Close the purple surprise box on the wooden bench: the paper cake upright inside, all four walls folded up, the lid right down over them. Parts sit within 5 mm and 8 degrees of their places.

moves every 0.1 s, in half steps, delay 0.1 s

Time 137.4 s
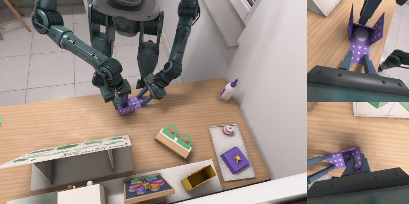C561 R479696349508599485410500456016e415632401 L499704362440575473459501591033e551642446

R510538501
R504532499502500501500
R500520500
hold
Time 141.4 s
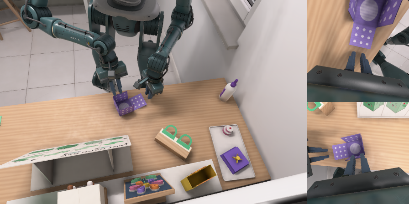C561 R476685360518591464410500455016e399636413 L509700367491599495456500590016e543645439

hold
hold
R501510504500502500500 L498514499e505502495
R500520508500504500500 L495526496
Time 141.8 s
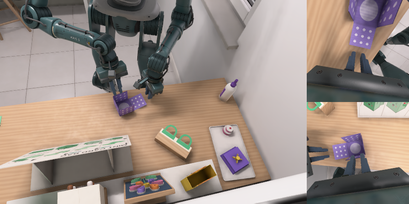C561 R477685360518591464410500456016e399636413 L509700367491599495456500590016e543645439

R500522506 L493530496500502500500
R499518502 L491524495
R499514502 L495514496
R499512504
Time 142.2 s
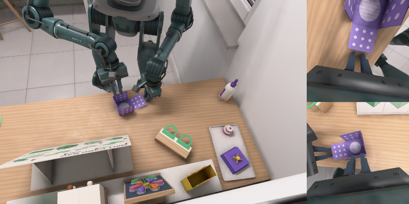C561 R477688361518591463410500457016e399637414 L508705366491600496457500590016e543646437

L491502495
L484502491
R499512504 L480496490498500506500
L488490492495500509500
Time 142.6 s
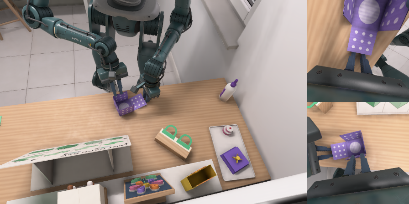C561 R477688361518591463410500457016e399637414 L506705365491600496457500590016e542646436

L490482493495500511500
L486476492492500512500
L480472490491500516500
L474472489490500520500
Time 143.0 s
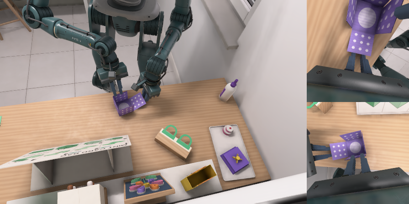C561 R477688361518591463409501458016e399637415 L504702365484598492457500590016e542646438

L467472485490500522500
L462476481490500522500
L458482480489500524500
L462486481489500524500e499498504
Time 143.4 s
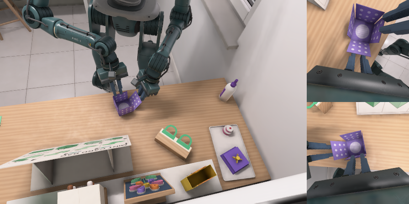C561 R477688361518591463409501458016e399637415 L498696361470594486457500590016e542646439

L465494484490500522500e499498504
L466500482491500518500e494500500
L466504482494500513500e487502496
L466508482495500509500e484504489
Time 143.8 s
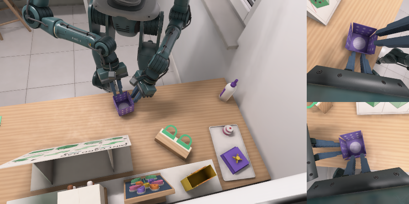C561 R477688361518591463410500457016e399637415 L491695358457588479457500590016e541645440

L464518482495500509500
L462526481495500511500
L469530485495500509500
L478530490496498505500
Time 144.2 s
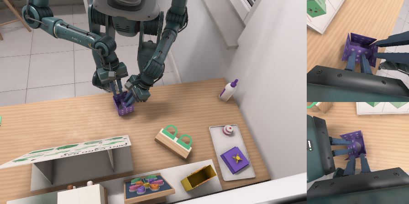C561 R477688361518591463410500457016e399637415 L483699354451584477457500590016e537646437

L489528495
L497526497499500502500
L502518501
hold
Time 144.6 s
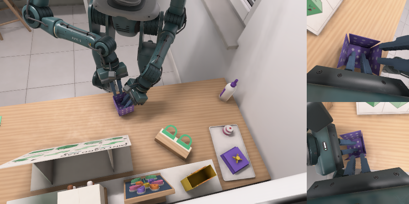C561 R477688361518591462410500457016e399637415 L481703353449582475457500590016e535646436

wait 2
L502514501
L506504502
L511492505
L524474511504500493500
L533458515505500489500
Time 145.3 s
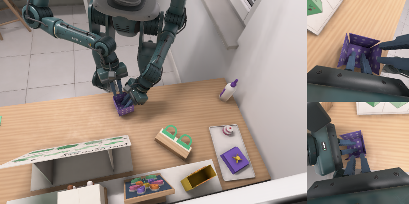C561 R477688361518591463410501457016e399637415 L482703354449582476457500590016e536646437

L540458520506500487500
L542466520505500489500e528494512
L541474518504500493500
L537480517503500497530
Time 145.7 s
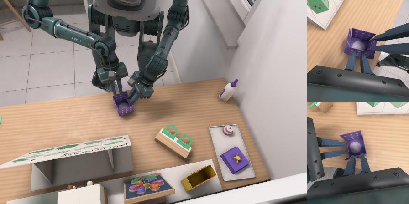C561 R477688361518591463410501457016e399637415 L489694357456587478457500590016e540646440

R500510500 L548480515501498498500
R501506496 L563478513500492500500
R501504496e508504502 L579482499500480500500
R500498500500500500540 L587488485500470500500
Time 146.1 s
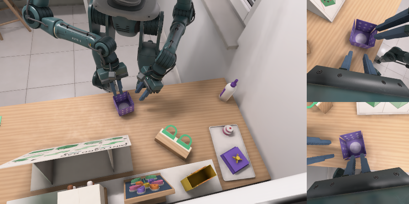C561 R477688361518591463410501457016e399637414 L500690361458588478454500589036e546644444

R497486512494500498540 L589494473500464500500
R493474525485500494540 L587498470502462501500
R489482547476500489540 L585500470502462501500e506498500
R485494560471500486539 L583500469501462498500
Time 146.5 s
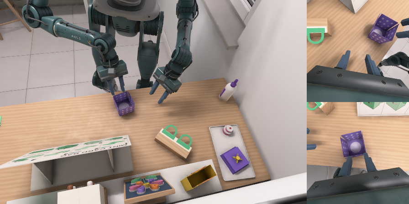C561 R476685363520589459410500457040e397638417 L518688356464588469435499576046e548642448

R488500557472500488500 L585500470501462498500
R490500543478500490500 L585498470501462498500
R495502524 L585500470500462500500
R497502510496498499500 L585500470500464500500e503504482
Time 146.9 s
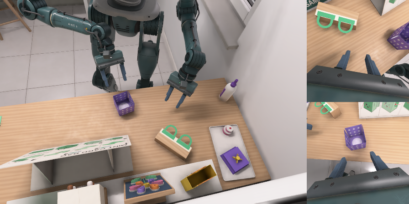C561 R474684373526579444410500457072e389639431 L533688351472588462418499558046e548643446

L585498470501464498500e506504477
R498500499500500500500 L587498470501462498500e505506474
L587498470501462498500e493510467
L587498470501462498500e471514457
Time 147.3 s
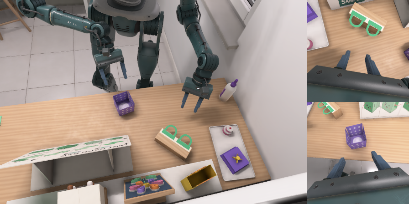C561 R473684375528576442410500457079e388639433 L553688344485588456405499531046e549644442

L585498472500462500500e455516444
L584500474500462500500e462514442
L586500474501462498500e470510436
L588500475502462499500e471504425
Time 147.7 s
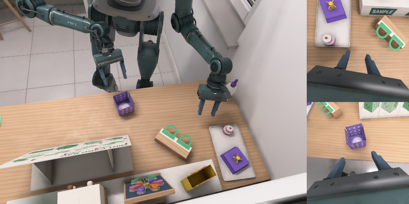C561 R473685375528577442410500457079e387639433 L571687337497589454400499504046e543647431

L586500474502462499500e471500417
L582500473501464498500e476496414
L570500478501468498500e482492424
L552498483501476498500e488490440
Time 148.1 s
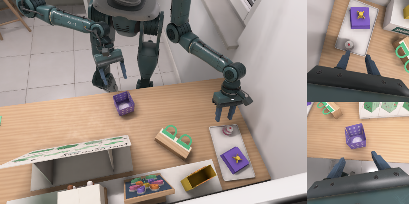C561 R473685375528577442410500457079e387639433 L589687332510589456403499477046e538647415

L529498492501486498500e493494467
hold
hold
hold
